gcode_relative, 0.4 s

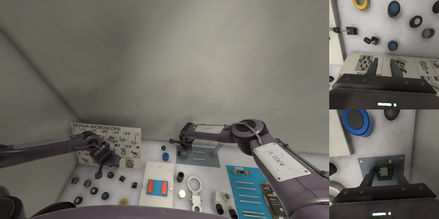R 478 -88 17, 0 0 -100, 100 0 0, 56. L 334 323 96, 0 0 -100, 1 100 0, 35. Base. Head 5 48. Camera 135 9 836, 67 6 -74, 9 -100 0

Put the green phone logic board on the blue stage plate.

T1 G91 G1 X0.6 Y0.7 Z0.3 A-0.2 B0.0 C0.0 S50.3
